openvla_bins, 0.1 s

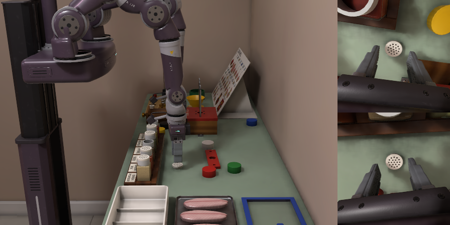R 29 149 1493, 2 95 31, -10 -30 95, 56. L 28 70 1744, 3 95 30, 8 -31 95, 56. Base. Camera 649, -3 -95 -31

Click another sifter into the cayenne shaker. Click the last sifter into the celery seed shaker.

129 134 130 128 128 128 151 128 133 129 128 128 128 151 128 128 128
